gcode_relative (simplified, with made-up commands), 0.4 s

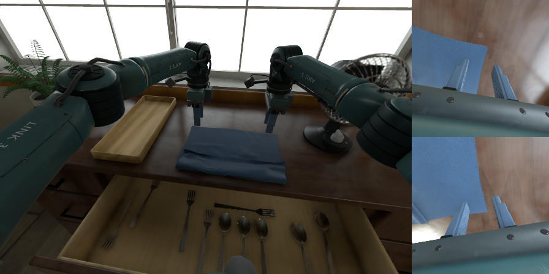R 634 -112 199, -1 0 -100, 100 0 -1, 42. L 634 124 199, 0 0 -100, 100 1 0, 42. Base. Camera 114 14 541, 77 13 -63, 16 -99 0

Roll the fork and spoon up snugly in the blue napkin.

T1 G91 G1 X-2.4 Y0.0 Z-24.2
T2 G91 G1 X-2.1 Y0.2 Z-24.9
